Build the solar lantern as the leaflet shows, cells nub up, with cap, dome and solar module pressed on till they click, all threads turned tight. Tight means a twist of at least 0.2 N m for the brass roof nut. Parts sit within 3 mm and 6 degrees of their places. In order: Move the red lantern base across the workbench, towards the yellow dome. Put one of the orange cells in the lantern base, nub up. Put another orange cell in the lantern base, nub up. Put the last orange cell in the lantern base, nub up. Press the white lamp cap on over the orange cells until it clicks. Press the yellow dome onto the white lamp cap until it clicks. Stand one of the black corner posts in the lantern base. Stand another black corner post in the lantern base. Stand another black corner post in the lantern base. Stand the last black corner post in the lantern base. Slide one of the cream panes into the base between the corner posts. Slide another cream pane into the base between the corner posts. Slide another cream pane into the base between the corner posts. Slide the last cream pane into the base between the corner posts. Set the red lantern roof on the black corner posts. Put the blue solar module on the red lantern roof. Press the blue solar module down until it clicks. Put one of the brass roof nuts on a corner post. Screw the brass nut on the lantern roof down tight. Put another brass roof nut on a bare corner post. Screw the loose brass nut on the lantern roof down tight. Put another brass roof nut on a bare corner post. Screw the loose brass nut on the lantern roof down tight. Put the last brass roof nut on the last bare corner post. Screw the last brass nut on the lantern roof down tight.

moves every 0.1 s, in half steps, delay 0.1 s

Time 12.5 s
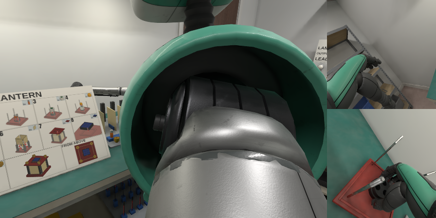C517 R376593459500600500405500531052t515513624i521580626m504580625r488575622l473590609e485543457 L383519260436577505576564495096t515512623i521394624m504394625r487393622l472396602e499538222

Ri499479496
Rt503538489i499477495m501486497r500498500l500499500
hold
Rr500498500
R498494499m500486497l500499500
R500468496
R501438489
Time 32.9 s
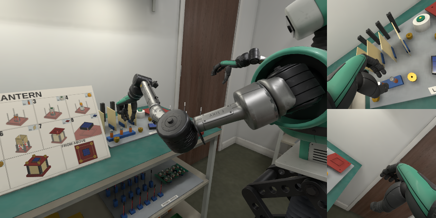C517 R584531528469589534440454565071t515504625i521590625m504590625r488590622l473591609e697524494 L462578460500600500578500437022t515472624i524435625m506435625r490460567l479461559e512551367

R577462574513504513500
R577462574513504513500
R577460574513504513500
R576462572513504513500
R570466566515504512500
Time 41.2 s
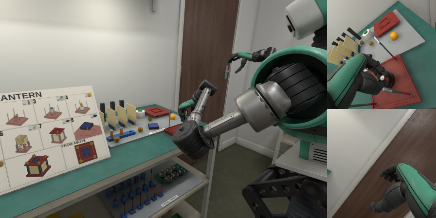C517 R609519553459577549451436559071t515504625i521590625m504590625r488590622l473591609e717512478 L534584474501600502576500435006t516464624i524442625m506444625r490458556l478458551e524564381

Lt500489497m499505499r500499499
hold
hold
Lt500492497i499505498m500503498
Lt500498499i500502499m500501499
Lt500501500i500499500m500499500
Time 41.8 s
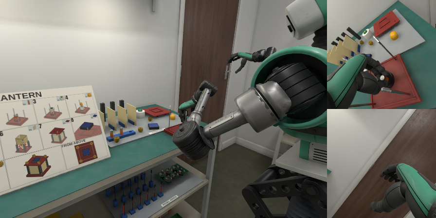C517 R609519553459577549451436559071t515504625i521590625m504590625r488590622l473591609e717512478 L535584475501600502576500436006t516463624i524442625m506444625r490457556l478458551e524564381

Lt500501500m500498500
Lt500502500i500498500m500497500
Lt500502500i500497500m500497500
Lt500503500i500497500m500497500
Lt500502500i500499500m500497500r500501502l500501502
Lr500501504l501502503
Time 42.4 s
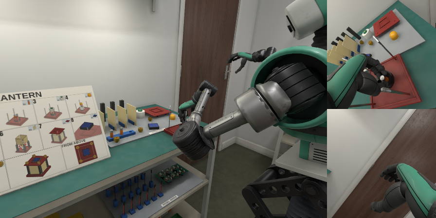C517 R609519553459577549451436559071t515504625i521590625m504590625r488590622l473591609e717512478 L534585475501600502576500436014t515468624i524438625m506440625r490458556l478459551e524564381

Li499501500m501499500l501502505
Lr500501506
hold
Lr500501505l500500502
L499494498t500503500i500497500m500497500r500500502l500500502
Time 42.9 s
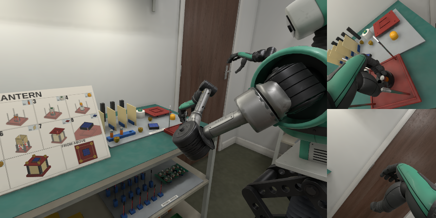C517 R609519553459577549451436559071t515504625i521590625m504590625r488590622l473591609e717512478 L534585475501600502576500436014t515468624i524438625m507439625r490459563l479461557e524564381

L493460497t500504500i500496500m500496500r500500502e488482508
L486424497l500500502
L472408494
L459412489
L447420485
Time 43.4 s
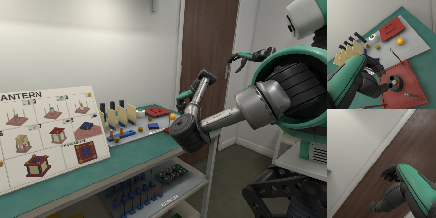C517 R609519553459577549451436559071t515504625i521590625m504590625r488590622l473591609e717512478 L530570474501600502576500436022t515472624i524435625m507435625r490460566l478461559e522559383

L437430484
L425452480
L414476478
L407502475e477486455
L407520475
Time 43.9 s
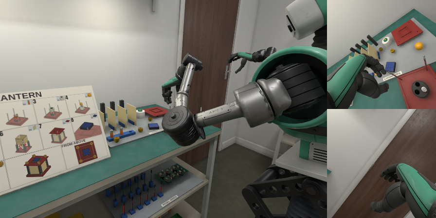C517 R609519553459577549451436559071t515504625i521590625m504590625r488590622l473591609e717512478 L511557469501600501576500435022t515472624i524435625m507435625r490460566l478461559e516552380

L408530477
L408532477
L410532476
L410532476499500503500
L411534477
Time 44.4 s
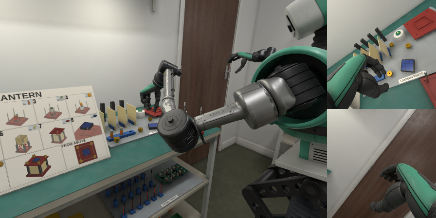C517 R609519553459577549451436559071t515504625i521590625m504590625r488590622l473591609e717512478 L484566462501600501576500435022t515472624i524435625m507435625r490460566l478461559e512551367

L410532476
L410532476
L410532476
L411534477
L416530479
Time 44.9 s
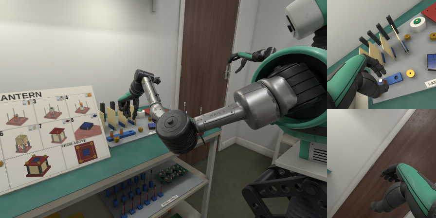C517 R609519553459577549451436559071t515504625i521590625m504590625r488590622l473591609e717512478 L460575456501600500576499435022t515472624i524435625m507435625r490460566l478461559e511549364

L448518486
L482506495
L500500500
hold
L500502500
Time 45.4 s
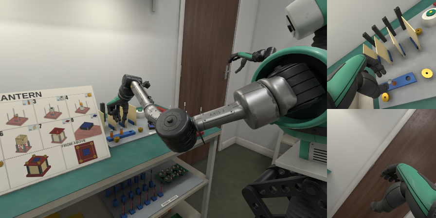C517 R609519553459577549451436559071t515504625i521590625m504590625r488590622l473591609e717512478 L453578454500600500576500435022t515472624i524435625m507435625r490460566l478461559e511549365

L502516499498498501500
L504534499e502506492
L504546499
L502548499
L502532499
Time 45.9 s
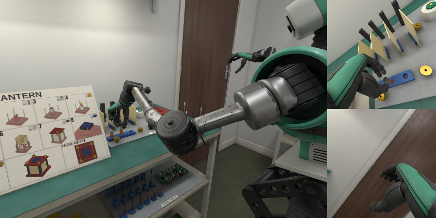C517 R609519553459577549451436559071t515504625i521590625m504590625r488590622l473591609e716512478 L454585454500600500577500436022t515472624i524435625m507435625r490460566l478461559e511550364

hold
hold
Lt500496500i500503500m500503500
Lt500494500i500505500m500505500
Li500505500m500506500
Lt500495500i500505500m500506500
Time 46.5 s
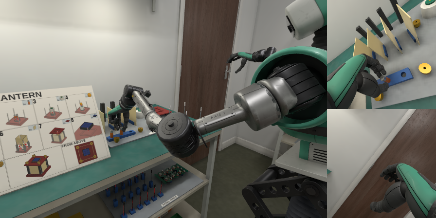C517 R609519553459577549451436559071t515504625i521590625m504590625r488590622l473591609e717512478 L454588454500600500577500436015t515468624i524438625m507438626r490460566l478461559e512552363

Lt500496500i500505500m500506500
Lt500496500i500505500m500506500
Lt500498499i500501499m500502499
Lt500493498i499502499m499502498r500500499l501500499
L500500500t501489496i499504498m499504497r500500497l501500497
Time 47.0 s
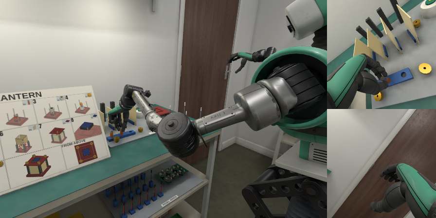C517 R609519553459577549451436559071t515504625i521590625m504590625r488590622l473591609e717512478 L454588454500600500577500436008t515466625i524442626m507444626r490460566l478461559e512552363

Lt501488496i499505498m499505497
Li499506498m500506497r500500497l501500497
Lr500500497l501499498
Li499507498m500505498l501499498
Lr500500497l500500498
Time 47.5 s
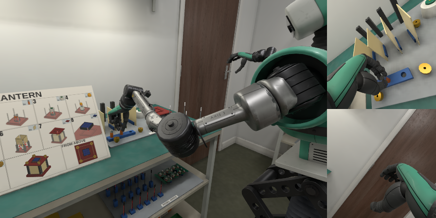C517 R609519553459577549451436559071t515504625i521590625m504590625r488590622l473591609e717512478 L454588454500600500577500436006t516463624i524442625m506444625r490460562l479460556e512552363

hold
L503494501r500499497l500500498
L512464504
L528436506
L558436512r500499498l500499499
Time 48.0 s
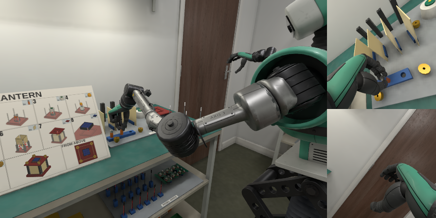C517 R609519553459577549451436559071t515504625i521590625m504590625r488590622l473591609e717512478 L456584455500600500577500436006t515464624i524442625m506444625r490459558l479460553e511550363

L583452517
L597462520
L598464521r499499499l500499499
L598466521
L599466523
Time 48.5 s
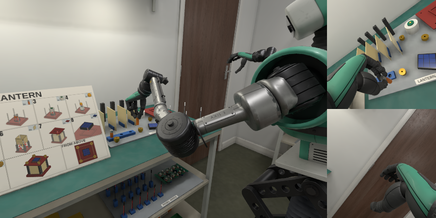C517 R609519553459577549451436559071t515504625i521590625m504590625r488590622l473591609e717512478 L475572459499600500577501436006t515464624i524442625m506444625r490458556l478459551e512551363

L601464522
L601464522e504498536
L601462522
L602466524
L601480522
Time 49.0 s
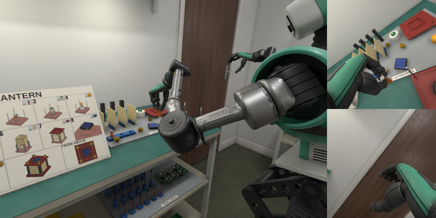C517 R609519553459577549451436559071t515504625i521590625m504590625r488590622l473591609e717512478 L504562465499600501577501436006t515464624i524442625m506444625r490457556l478458551e514552374

L595498521
L589526518
L579552517
L558572512
L536576507
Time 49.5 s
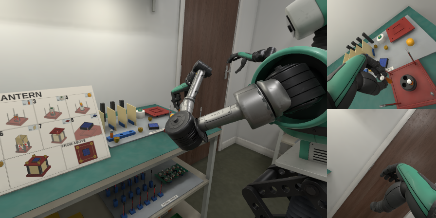C517 R609519553459577549451436559071t515504625i521590625m504590625r488590622l473591609e717512478 L527567470500600501577501436006t515464624i524442625m506444625r490457556l478458551e520558381

L516552502e507514488
hold
hold
hold
L500500500
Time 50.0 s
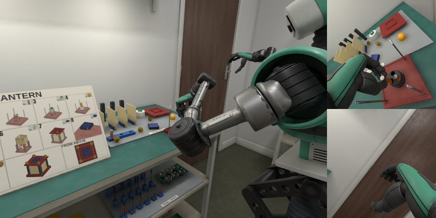C517 R609519553459577549451436559071t515504625i521590625m504590625r488590622l473591609e717512478 L530576470500600500577500436006t515464624i524442625m506444625r490457556l478458551e521560379

L498502501502500499500
L497504502503500501500
L497506502503500501500
L500508500
L500510500
L500510500
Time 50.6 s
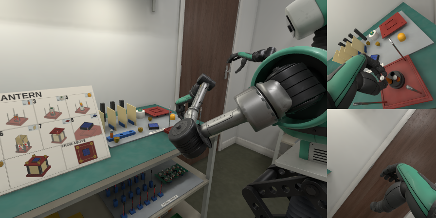C517 R609519553459577549451436559071t515504625i521590625m504590625r488590622l473591609e717512478 L530578471500600502577501436006t515464624i524442625m506444625r490457556l478458551e521561378

L499510498
L501512497
L502512499
L500510500
L500510500
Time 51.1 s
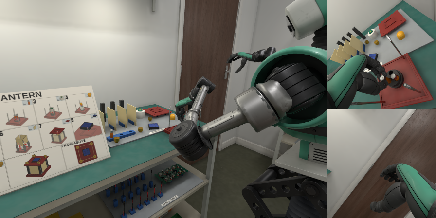C517 R609519553459577549451436559071t515504625i521590625m504590625r488590622l473591609e717512478 L530580470500600502577501436006t515464624i524442625m506444625r490457556l478458551e522562377

L500510500t500489497i498507498m500504499
L500510500
L500510500
L499510498
L499510498
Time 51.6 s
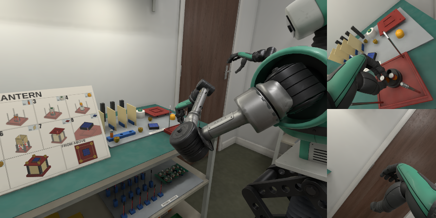C517 R609519553459577549451436559071t515504625i521590625m504590625r488590622l473591609e717512478 L530583471500600502577501436006t515463624i524442626m506443626r490457556l478458551e522563376

L500506500
hold
hold
hold
Lt501495499i499504499m500502499
Lt501500500i500500501m500501500
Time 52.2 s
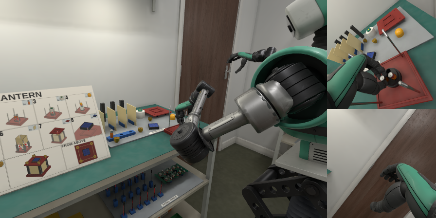C517 R609519553459577549451436559071t515504625i521590625m504590625r488590622l473591609e717512478 L530585471500600502577501436006t515464624i524442626m506443626r490457556l478458551e522563376

Lt500501500i500499500m500499500
Lt500501500i500498500m500498500
Lt500502500i500498499m500497500
Lt500502500i500497500m500497500
Lt500502500m500497500
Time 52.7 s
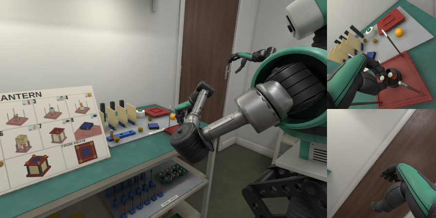C517 R609519553459577549451436559071t515504625i521590625m504590625r488590622l473591609e717512478 L530585471500600502577501436011t515466625i524440626m506441626r490457556l478458551e522563376

Lr500502502l500501501
Lr500502506l500501503
Lr500500505l500501504
Lr500500503l501503504
Lr500500502l501501505
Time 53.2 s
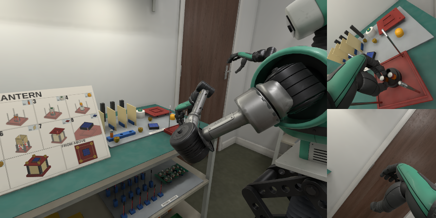C517 R609519553459577549451436559071t515504625i521590625m504590625r488590622l473591609e717512478 L530585471500600502577501436015t515468625i524438626m506439626r490459561l478459554e522563376

Li500501499r500500502l501501504
Lr500500502
Lr500500502l500500502
L499474498t500504499i500496500m500496499r500500502
L496430498r500500502
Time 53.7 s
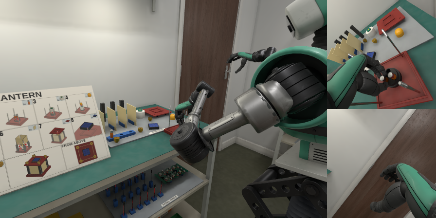C517 R609519553459577549451436559071t515504625i521590625m504590625r488590622l473591609e717512478 L530584471500600502577501436014t515468625i524439625m506438626r490459564l478461559e522563376

L482400495500502500500t500503500m500497500
L466396492r500501501
L441414484499504498500i500499500e469458497
L417438476499506498500
L399470471500506500500
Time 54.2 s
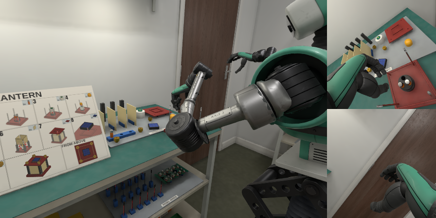C517 R609519553459577549451436559071t515504625i521590625m504590625r488590622l473591609e717512478 L523563469500600502576501435022t515472625i524435625m506435625r490460566l478461560e517555379

L394500470500506500500
L393522468500506500500
L393530468500506500500
L393530468501506502500
L393528468501506502500
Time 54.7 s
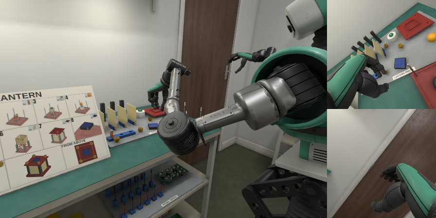C517 R609519553459577549451436559071t515504625i521590625m504590625r488590622l473591609e717512478 L492564460501600501571500430022t515472625i524435625m506435625r490460566l478461560e512551363

L393528468498506501500
L391530469498506501500
L392530471501506502500e493484486
L393528468501506502500
L393528468501506502500
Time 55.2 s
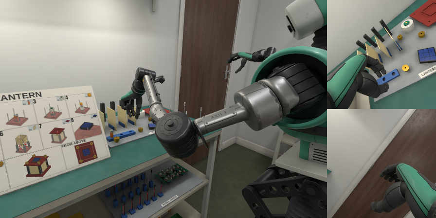C517 R609519553459577549451436559071t515504625i521590625m504590625r488590622l473591609e717512478 L464572452501600500567500426022t515472625i524435625m506435625r490460566l478461560e510548358

L393530468501504502500
L417522476501504502500
L459512489
hold
hold
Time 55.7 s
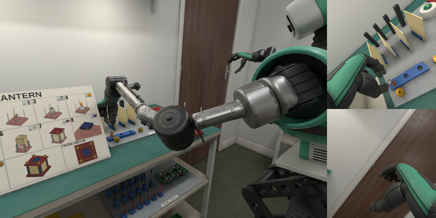C517 R609519553459577549451436559071t515504625i521590625m504590625r488590622l473591609e717512478 L444578447501600500564499423022t515472625i524435625m506435625r490460566l478461560e509546362

hold
L502516499
L503534498
L503548498
L502548499
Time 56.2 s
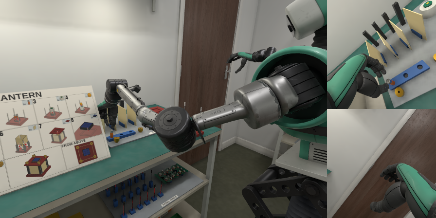C517 R609519553459577549451436559071t515504625i521590625m504590625r488590622l473591609e717512478 L444583446500600500564500423022t515472625i524435625m506435625r490460566l478461560e510548361

L502534499
hold
hold
Lt500496500i500502500m500503500
Lt500494500i500504500m500505500
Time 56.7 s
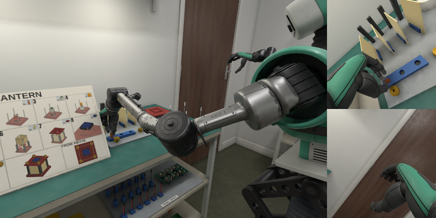C517 R609519553459577549451436559071t515504625i521590625m504590625r488590622l473591609e717512478 L445588446500600500564500423022t515472625i524435625m506435625r490460566l478461560e511550361

Li500505500m500506500
Lt500495500i500505500m500506500
Lt500495500i500505500m500506500
Lt500499500i500505500m500503500
Li500505500m500500499
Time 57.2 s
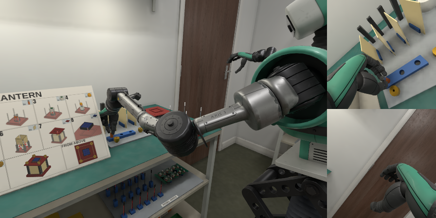C517 R609519553459577549451436559071t515504625i521590625m504590625r488590622l473591609e717512478 L445588446500600500564500423009t515465625i524441625m506442626r490460566l478461560e511550361

Lt500500499i500506500
Lt501492498i499501499m500504498l501500499
Lt501488496i499501498m500507498r500500497l501500497
Lt501488497
Li499503499r500500497
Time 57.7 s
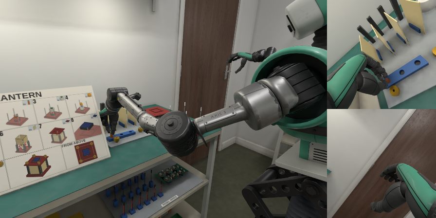C517 R609519553459577549451436559071t515504625i521590625m504590625r488590622l473591609e717512478 L445588446500600500564500423007t515464624i524443625m507443626r490460564l479461558e511550361

Lt500491498i499504499r500500497l501500497
hold
Lr500500497
L503494501t500490497r500499497l500500498
L512464504500504500500l500500498
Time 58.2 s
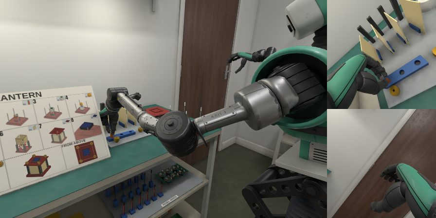C517 R609519553459577549451436559071t515504625i521590625m504590625r488590622l473591609e717512478 L445588446500600500564500423007t516464625i524443625m507443626r490460560l479461555e511549361

L528434510500512500500r500499497l500499498
L557428520500524500500t500489496i499505498m499507497
L578444527498532501500t500488496r500499498l500499499
L589456533500536500500t500487496m499508497l500499499
L590458534499538498500m500507497r500499499
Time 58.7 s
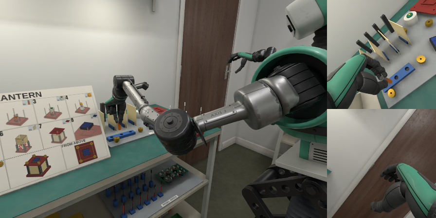C517 R609519553459577549451436559071t515504625i521590625m504590625r488590622l473591609e717512478 L458574451499600500549500413006t516464625i524443625m506443626r490459557l479460552e510548359

L591456533499538498500r499499499l500499499
L591456533499538498500r499498499e496492512
L591458533501538497500
L591458533501538497500
L591456533501538497500
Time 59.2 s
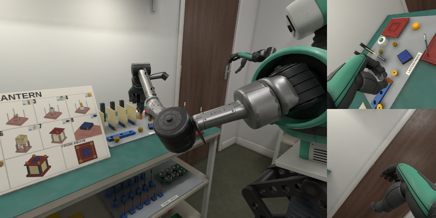C517 R609519553459577549451436559071t515504625i521590625m504590625r488590622l473591609e717512478 L479564458499600500520500402006t516464625i524443625m507443626r490457556l478458551e510547361

L591456533499538498500
L593456535500538500500
L595456535500538500500
L591464533501538497500
L585480530501536497500
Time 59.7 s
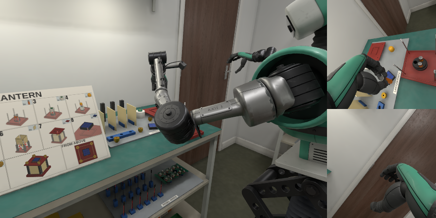C517 R609519553459577549451436559071t515504625i521590625m504590625r488590622l473591609e717512478 L503553467499600500486500401006t516464625i524443625m507443626r490457556l478458551e510545371

L576514529499534498500
L570544526500530500500
L559574521500524500500t499488496
L550590517502520499500
L537596512502516499500
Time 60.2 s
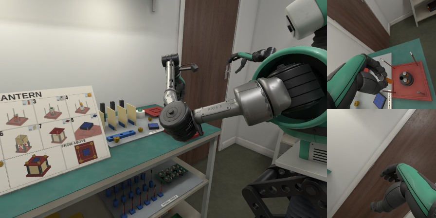C517 R609519553459577549451436559071t515504625i521590625m504590625r488590622l473591609e717512478 L524562475499600500456499410006t515464625i524443625m507443626r490457556l478458551e515551379

L523588506500510500500
L511556502
hold
hold
hold
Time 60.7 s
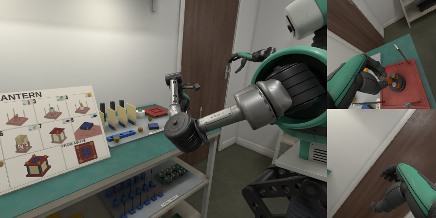C517 R609519553459577549451436559071t515504625i521590625m504590625r488590622l473591609e717512478 L529576476500600500451500413006t515464625i524443625m507443626r490457556l478458551e517556378

L498500501503500501500
L497502502504500502500
L497506502504500502500
L498508501
L500510500
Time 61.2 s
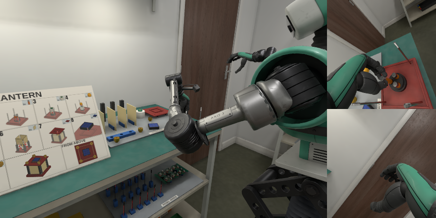C517 R609519553459577549451436559071t515504625i521590625m504590625r488590622l473591609e717512478 L528577477498600502451501413006t515464625i524443625m507443626r490457556l478458551e518557377

L500510500
L500512500
L500510500
L502510499
L502510499
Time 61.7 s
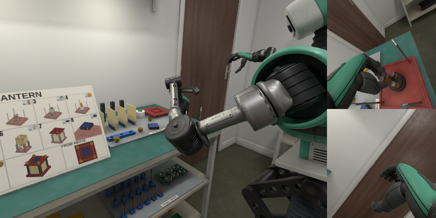C517 R609519553459577549451436559071t515504625i521590625m504590625r488590622l473591609e717512478 L528580477499600502451501413006t515464625i524443625m507443626r490457556l478458551e518558376

L499512498
L499512498
L500510500
L500510500
L500510500
